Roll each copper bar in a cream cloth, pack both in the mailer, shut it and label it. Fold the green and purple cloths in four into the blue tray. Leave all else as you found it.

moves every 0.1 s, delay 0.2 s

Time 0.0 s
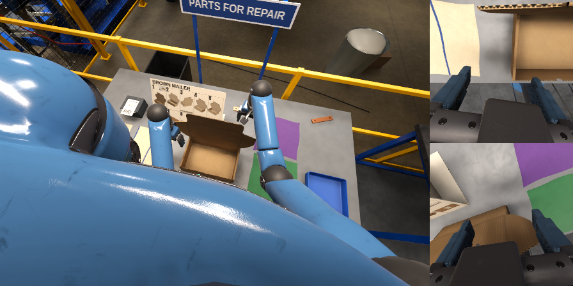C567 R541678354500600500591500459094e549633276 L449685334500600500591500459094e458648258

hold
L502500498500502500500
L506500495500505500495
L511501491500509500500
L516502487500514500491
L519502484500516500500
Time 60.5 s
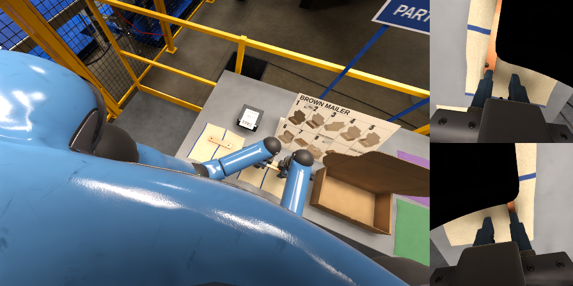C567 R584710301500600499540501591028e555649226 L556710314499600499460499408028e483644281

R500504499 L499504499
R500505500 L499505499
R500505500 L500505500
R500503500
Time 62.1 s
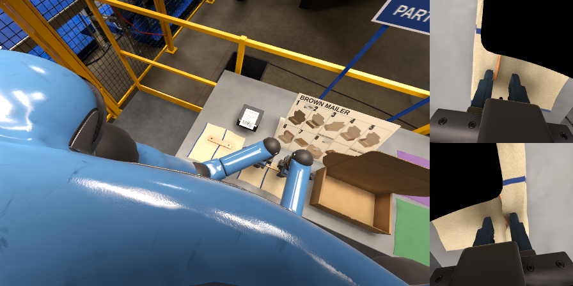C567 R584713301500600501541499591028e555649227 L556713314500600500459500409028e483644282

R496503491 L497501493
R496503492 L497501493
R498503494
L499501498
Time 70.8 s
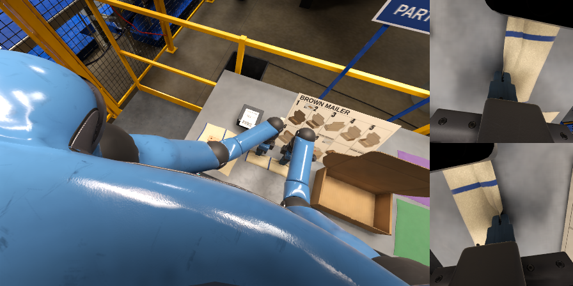C567 R589714314492598482540519590002e565644252 L558714327492598483460481410002e499633297

R501503503514500494514 L502502502513500493514
R502502504512500495507 L501501503511500495507
R502500504509500496520 L502501504509500496520
R502500506505500498500 L503500506506500497500
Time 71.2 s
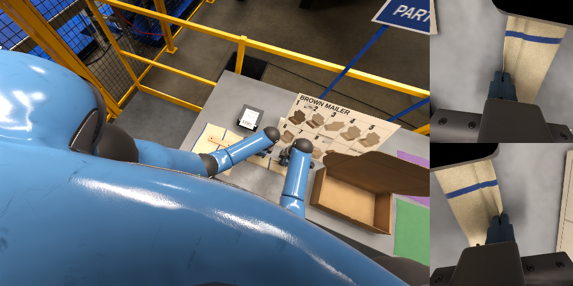C567 R589715315502600503541496591002e560648240 L559715328502600503459503409002e490640289

R503500508503500499500 L503500508503500499500
R503500506 L503500506
hold
hold
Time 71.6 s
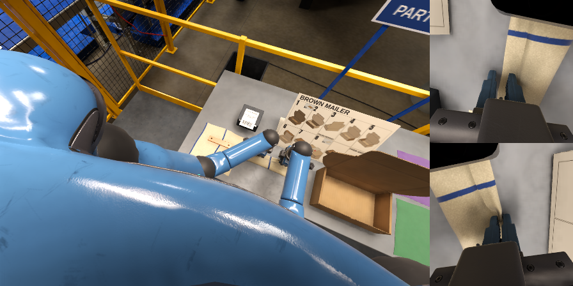C567 R590715318505599511540488591008e559648237 L560715331505599511460512409021e488642287

hold
hold
hold
hold
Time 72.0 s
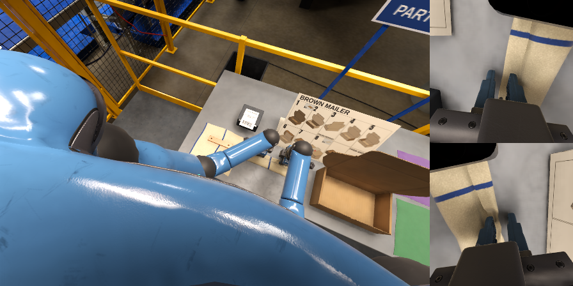C567 R591714318505599511540488591022e559648237 L560715331505599510460511409021e489641287

R500501500 L500501501
L500502501
R501501502 L500502502
R502501503 L501502503
R502501505 L502502505
R502501506 L502502507
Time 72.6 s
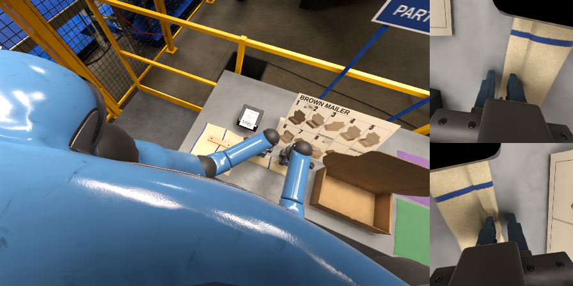C567 R591715318505599511540488591022e560648238 L561715331505599510460511409022e489641288

R503501507 L503502508
R504501509 L504501509
R505501511 L504501510
R505501510 L504502510
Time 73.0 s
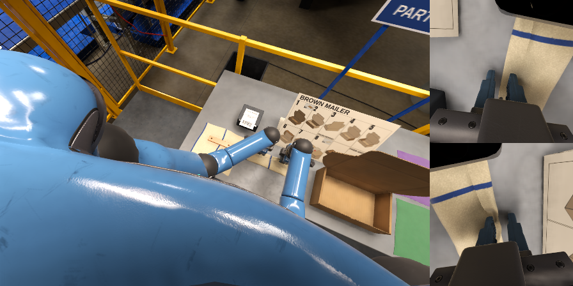C567 R592715321505599511540488591022e560648240 L562715334505599510460511409022e491640289

R503501506 L503501507
L501501503
hold
hold
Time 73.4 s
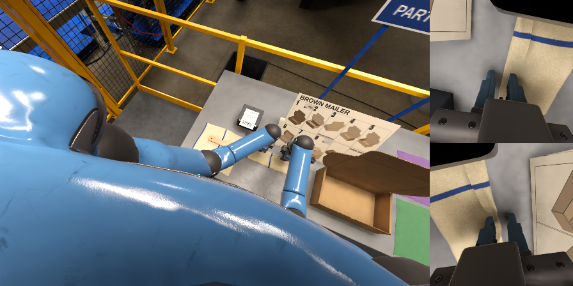C567 R593715324505599510540489591022e562647244 L563715337505599510460511409022e493639291

R500498500 L500498501
R500495501499500500500 L500495501
R499491501498500501500 L499491501499500500500
R496488501498500501504 L496488500498500501504
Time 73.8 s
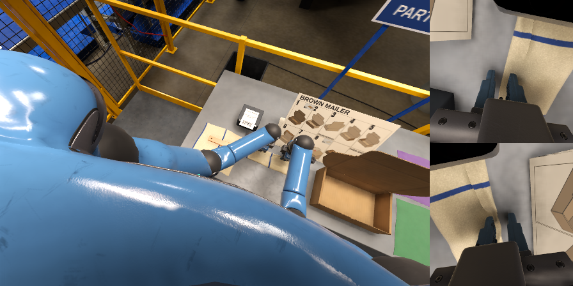C567 R593714324505599511540488591022e562647244 L563714337504599510460511409022e493639292

R490489503498500501500 L490489502497500501500
R483491505497500501500 L482492505497500501500
R471492509497500501500 L470494510497500502500
R460493514497500502500 L460495515497500502500
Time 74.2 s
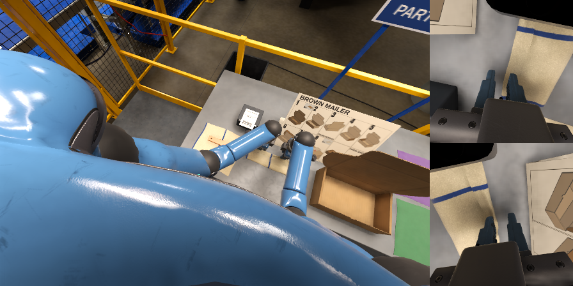C567 R591710325503600508541492591022e562647245 L561710338504600508459508409022e491639292

R454495516496500502500 L454497517497500502500
R452496517497500501500 L452497518497500502500
R455498518498500501500 L455499519497500501500
R458500518499500501503 L458500519
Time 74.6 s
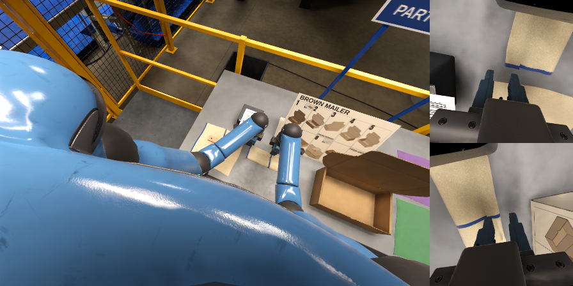C567 R575707330501600502541497591026e559645250 L544708344501600503459503409026e482643291

R459501520 L459501520500500501503
R458502521500500501500 L459502522
R459504522 L460503523
R462505521500500501496 L462504522
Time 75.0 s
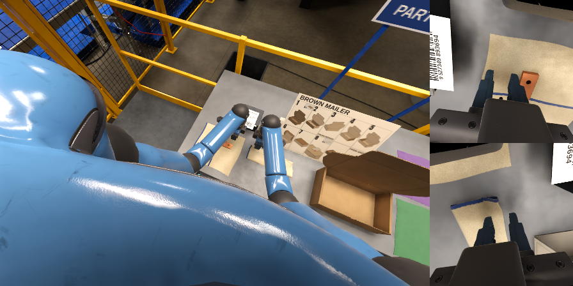C567 R556707339501600500541499591026e555643259 L525708352500600500459500409026e474645291

R467504518 L468504520500500500496
R473505515 L474505517
R479506512500500500506 L479506513
R483506510 L483506510501500501506
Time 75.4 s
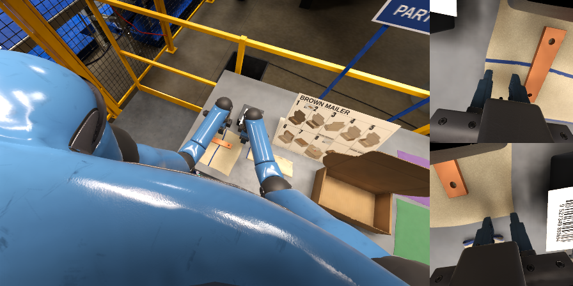C567 R539709347500600500541500591029e549637269 L509709362501600500459500409029e469645292

R488507508 L488507508
R492507506 L491507506
R495505504 L494505504
R497503502 L498503502
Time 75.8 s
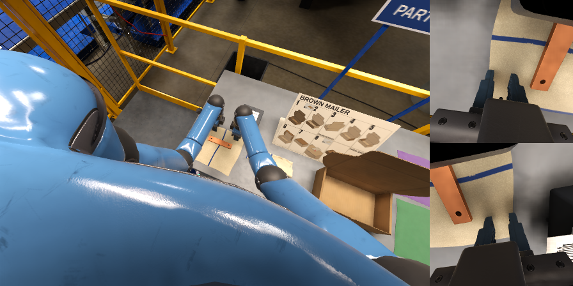C567 R531712352501600499541500591025e545632277 L501712367500600500459500409025e468645294

L500501501
L500500500
hold
hold
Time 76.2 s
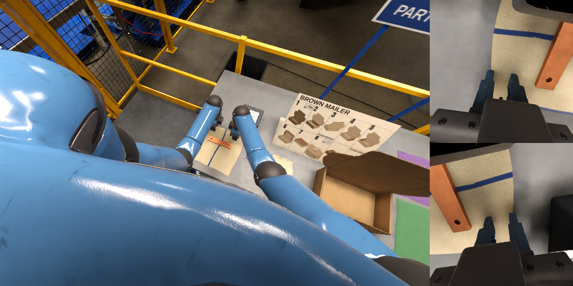C567 R529714353500600500541500591025e544631279 L499714368500600501459501409025e467645295

R500502500 L500502499
R499505499 L500504499
R499506499 L499504499
R500505499 L500502499
R500505499 L500503499
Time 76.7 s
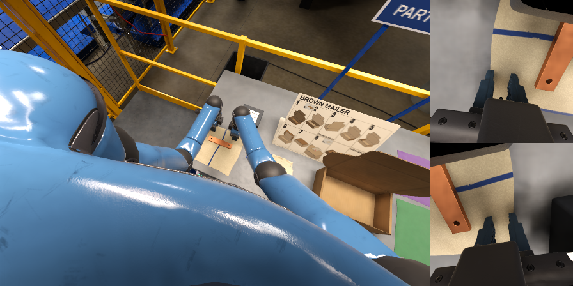C567 R529715353500600500541500591025e544630279 L499715368500600501459500409025e467645295

R500504499
hold
hold
R500503498500500500493 L499503500499500500493
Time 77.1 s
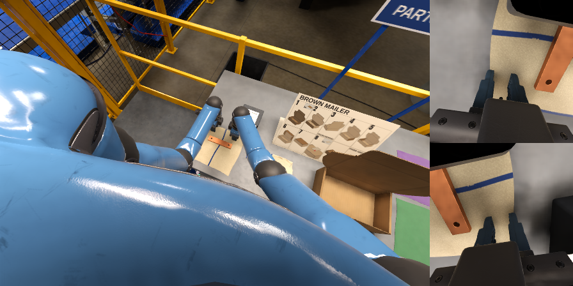C567 R529715354500600500541500591025e544630280 L499715368500600501459501409024e468645296

R500503497 L499503499
R499504497499500500490 L499503498500500500490
R499504497 L498503497
R499504496500500500494 L498503497500500500494
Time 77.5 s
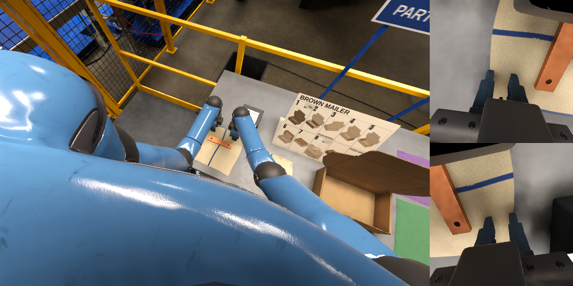C567 R529715353500600501541499591025e544631279 L499715368500600500459500409024e467645296

R499504495 L498503497
R499504496499500500497 L499504497500500500497
R499504496 L498504497
R499504496 L498504496
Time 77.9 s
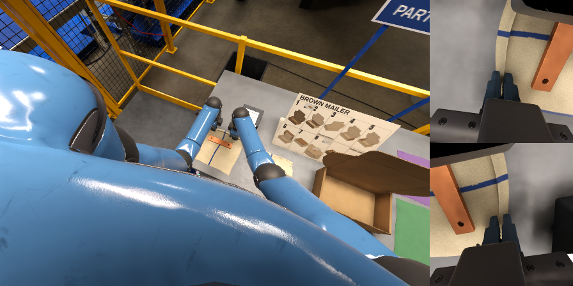C567 R529715353500600501541499591008e544632278 L499715367500600501459501409008e467645294

R499504495 L498504496
hold
L499503498
hold
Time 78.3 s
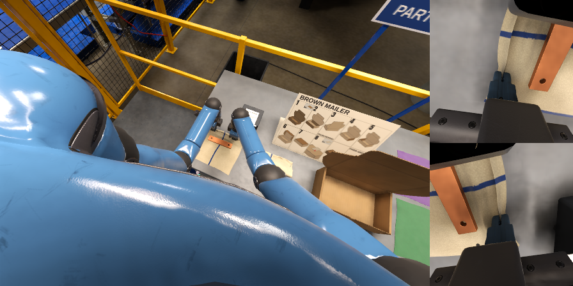C567 R528715352500600501541499591002e544632277 L498715366500600501459501409002e466646293

L499504499
hold
hold
R500501498500499500500 L499501498
R500497497501499499500 L498497497500499500500
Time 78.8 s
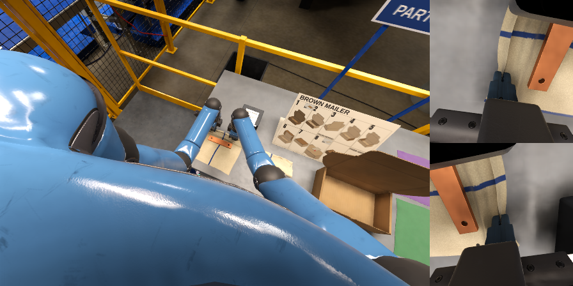C567 R528715351500600501541499591002e544633277 L498715366500600501459501409002e466646293

R500492497502500499500 L498492496502499499500
R499488496503500498500 L497487494503500498500
R498488494505500497500 L496487491505500498500
R497490492508500497500 L495489489507500497500
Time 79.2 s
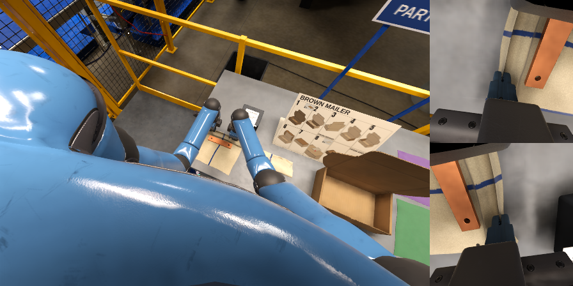C567 R528713350501600503540497591002e544635273 L497713364501600503460503408002e465646289

R496492489511500495500 L494492487511500495500
R494492486513500494500 L493493485513500494500
R493494484514500494500 L493494484514500494500
R493497484514500493500 L493497485515500494500
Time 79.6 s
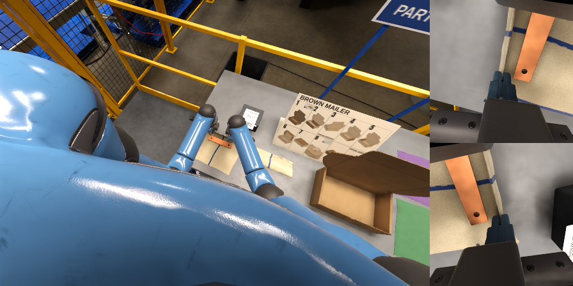C567 R526708346508598517540482590002e544641262 L495709359507598516460518410002e460649278

R494501485514500493500 L494501486515500493500
R494504487514500494500 L494504487514500493500
R495506489513500494500 L495506489513500494500
R496507491511500495500 L496506491511500495500
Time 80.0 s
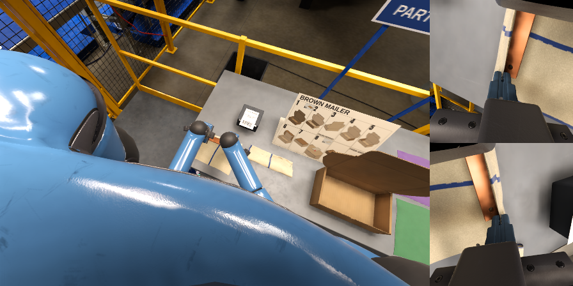C567 R523708340517591537537459583002e545646247 L492708353517591537463541416002e452649260

R497506493508500497500 L497506493508500497500
R498505495506500498500 L497504496506500498500
L499502498
hold
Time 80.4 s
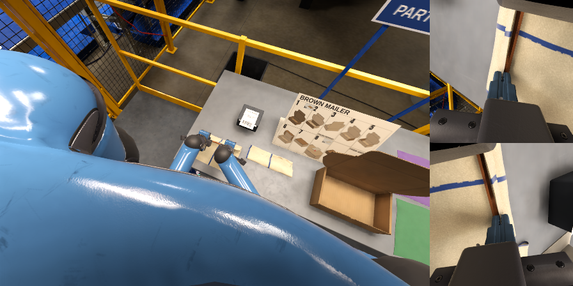C567 R521710336523583551534445576002e547648238 L491710349523583550466555424002e447646248

hold
hold
hold
R500499500500500499509 L500499500501500500509
R500498500500500499520 L500498500501500500520
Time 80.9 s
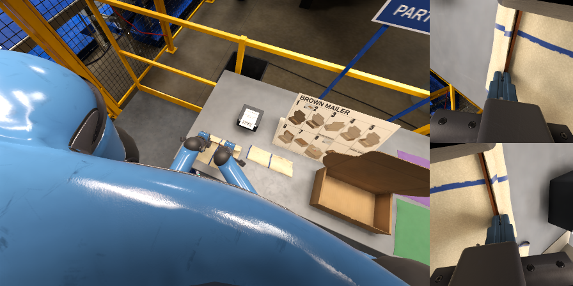C567 R521711335523582552533443575002e547648237 L490711348523583551467556424002e446646246

R500498500 L499498500
R500498500 L499498500
L500499500
L500500500501500500500
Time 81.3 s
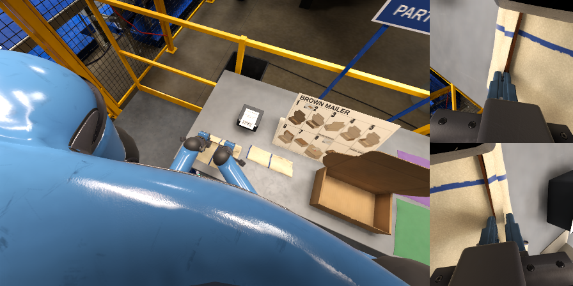C567 R521710336524582552533443575022e547648237 L490710348523582552467557425007e446645246

L500500500
hold
hold
hold
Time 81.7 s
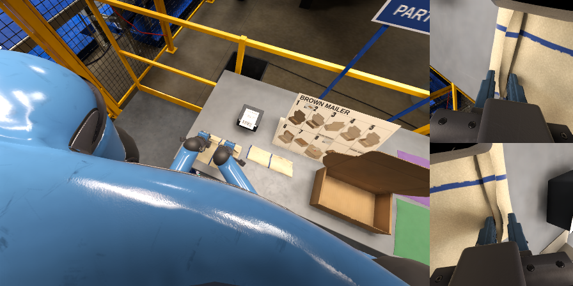C567 R521710336524582552533443575022e547648237 L490710348523582553467558425022e446645245

hold
hold
hold
R500499499
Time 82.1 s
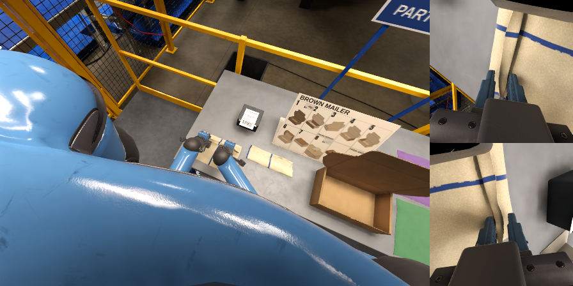C567 R521710336524582552533443575022e547648237 L490710348523582553467558425022e446645245

R499499496499500501500 L499499496498500501500
R497499492498500501500 L497499492497500501500
R494498487496500502500 L495498487495500502500
R492498482494500503500 L493498483493500503500
R491499480491500505500 L491499480490500504500
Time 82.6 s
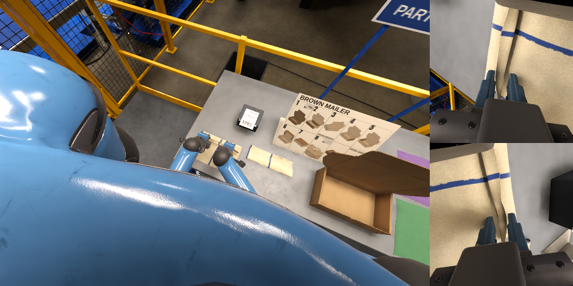C567 R520709333523584550534445577022e548648236 L489710346522584550466555423022e446645245

R490500478488500506505 L491499480488500505505
R490500478486500506500 L491500480486500506500
R490500478485500507503 L491500480485500507503
R490500479485500507500 L491500480485500507500
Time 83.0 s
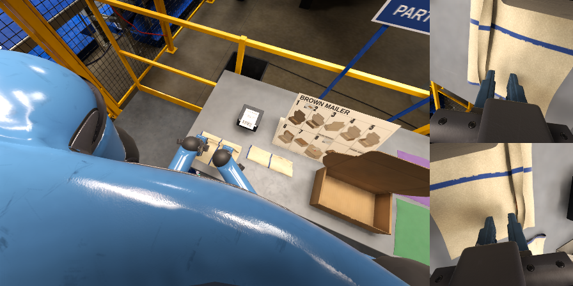C567 R516709324516592537537460584022e549649235 L486709337516592536463539416022e445645243

R490500479485500506500 L491500481485500507500
R491503481487500506500 L492503482487500506500
R493506483489500505500 L493506484489500505500
R494508486491500504500 L494508487491500504500
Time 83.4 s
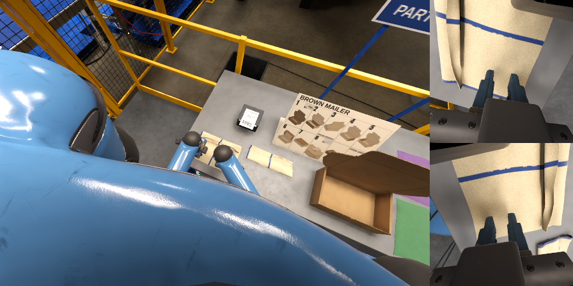C567 R512709314507599515540483590022e548648236 L482709329506599515460516410025e446646246

R495508489493500503500 L496509490493500503500
R497507492495500502500 L497508493494500502500
R498505495496500502500 L498505496496500502500
L499502498
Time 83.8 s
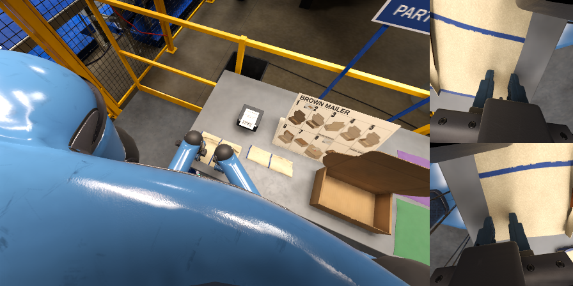C567 R509713308501600503541497591025e548648237 L479713323501600502459502409025e447646248

hold
hold
R501502501 L501501502
R501503503 L502502503
R501502503
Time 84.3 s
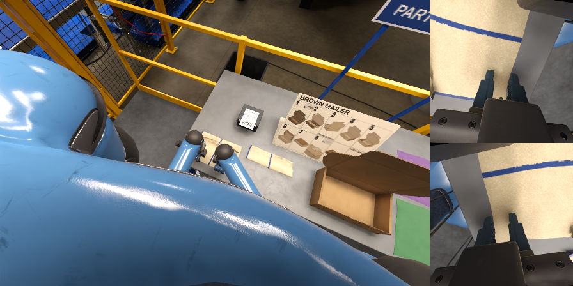C567 R509714308500600500541500591025e548648238 L479714322500600500459500409025e448647249

L500501501
L500500501
hold
hold
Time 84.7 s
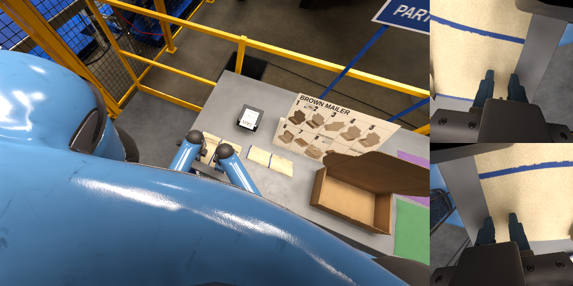C567 R509715308500600500541500591025e547648238 L479715323500600500459500409025e448647250

hold
R500501500 L500501500
R500504500 L500503500
R500506500 L500503500
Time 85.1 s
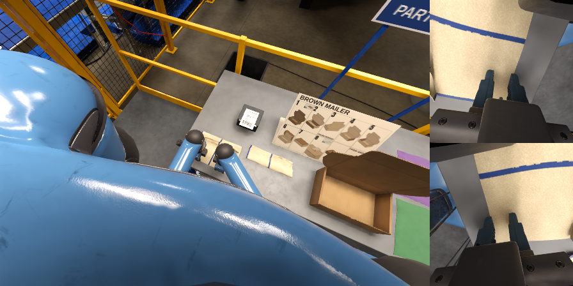C567 R509715309500600501541500591025e547648238 L479714323500600500459500409025e448647251

R500506500
R500505500 L500501500500500499500
R500504500
L500502500
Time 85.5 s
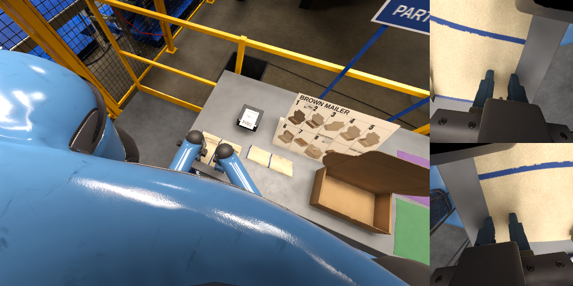C567 R509715309500600500540500591025e547648239 L479715324500600500459500409025e448647251

R500503500 L500503500
R500503500500500499492 L500503501500500500492
R501503501 L500502502
R501503502500500500490 L501502503500500500490
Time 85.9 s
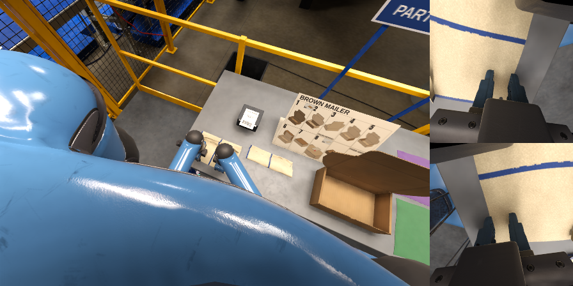C567 R509715309500600500541500591025e547648239 L479715324500600500460500409025e448647251

R501503503 L501503503
R502503503500500500493 L501503502500500500493
L501502502
R501503502500500500497 L501502503500500500497
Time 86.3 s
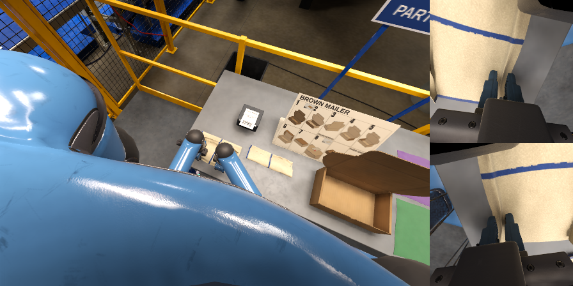C567 R510715310500600500540500591009e547648240 L480715325500600500460500409008e449647252

R501503503 L501502503
R502503503 L501502502
R502503502 L501503502
R501503502 L501503502
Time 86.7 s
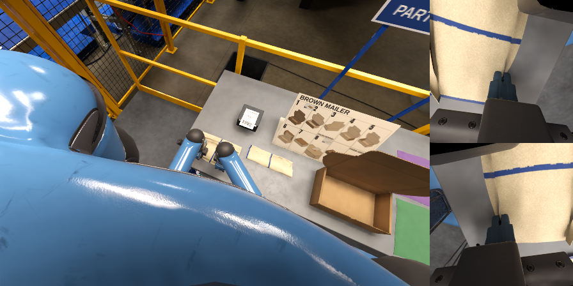C567 R510715311500600500540500591002e547648240 L480715325500600500460500409002e449647252

R501503501
L500502501
hold
hold
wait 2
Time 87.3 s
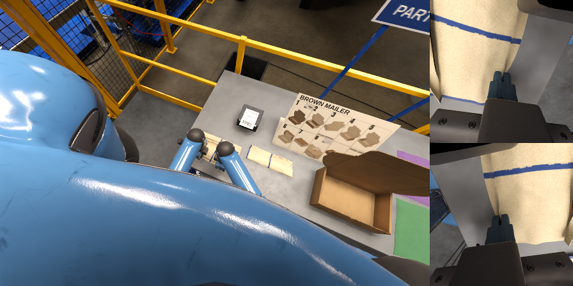C567 R510715311500600500540500591002e547648241 L480715326500600500460500409002e449647253

hold
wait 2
R502499502 L500498501
R503494504 L501493502
R504485509 L502485505
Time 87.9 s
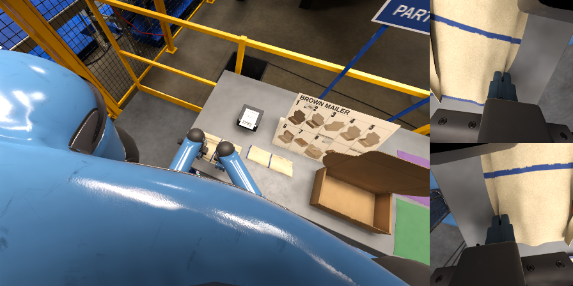C567 R510715311500600500540500591002e547648241 L480715326500600500460500409002e449647253

R506478513 L503478508
R508474517 L506474514
R510472521 L509472520
R512473527 L512473526
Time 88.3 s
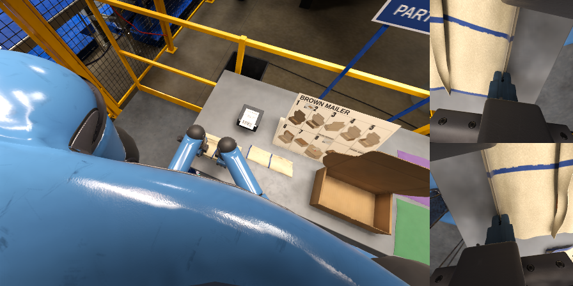C567 R512709314500600500540500591002e546647242 L481709328500600500460500409002e450648254

R513477531 L513477531
R514482533 L515482534
R516487534 L516488535
R516496535 L516496535
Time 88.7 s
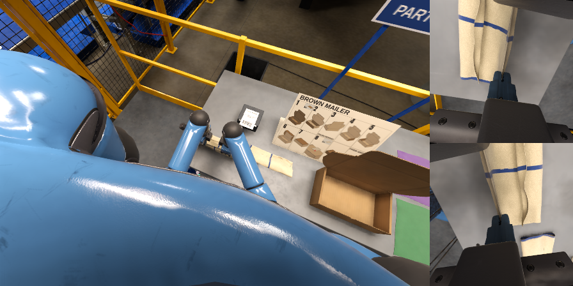C567 R517698326500600500540500591002e545645251 L486697339500600500460500409002e455649266

R516505535 L515504535
R515514532 L514514532
R513521528 L513521528
R510523522 L510523522
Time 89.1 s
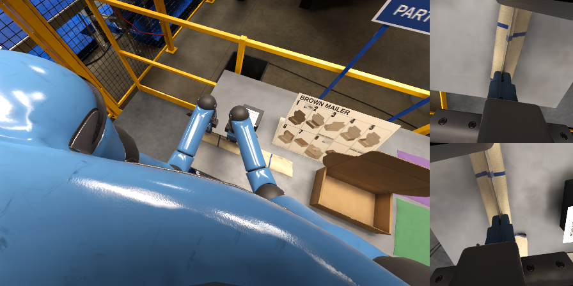C567 R524696341500600500540500591002e544640264 L493695355500600500460500409002e462648282

R507522516 L507522516
R504520510 L504521510
R503518506 L502518506
R502514503 L501513503
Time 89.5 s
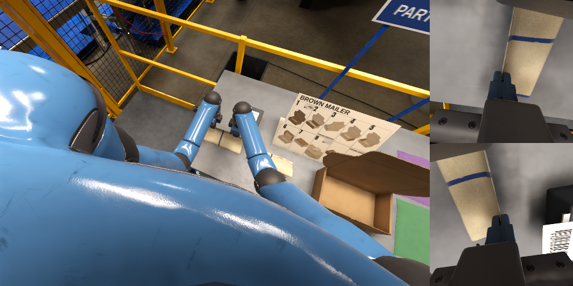C567 R529705351500600499540500592002e544634274 L498705365500600499460499409002e466646291

R500509501500501500500 L501509501
hold
R500501500 L500501500
hold
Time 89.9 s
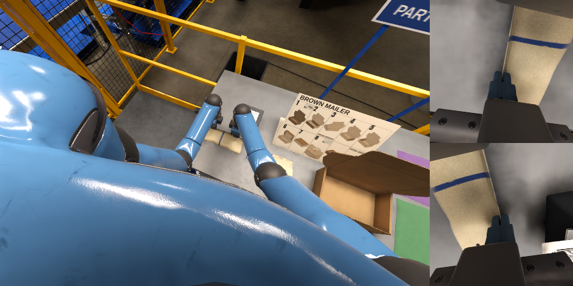C567 R530712354500600500541500591002e544631278 L499712367500600500460500409002e467645294

hold
R500499499500500500508 L499499499500501500508
R499499499500499500518 L499499499500501500518
R499499499 L499499499
R500499499
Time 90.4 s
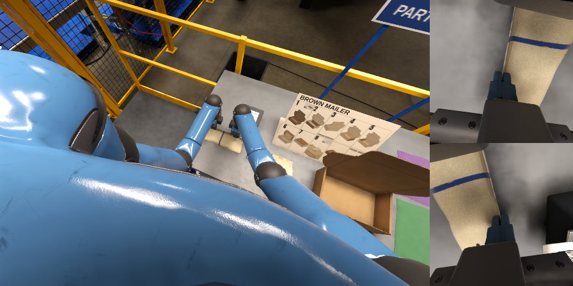C567 R530712354500600500541500591002e544631278 L499712367500600500459500409002e467645294

R500499499501500500500
hold
hold
hold
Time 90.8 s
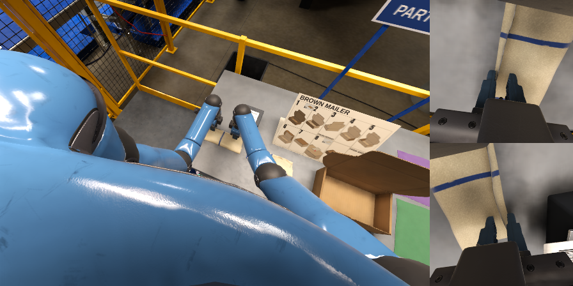C567 R530712353500600500540500591020e544632277 L498712366500600500459500409020e467645293

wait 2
R500496500 L500496499
R500493499 L501493499
R501490497 L502490499
R503488496499501500505 L502489498500500501506
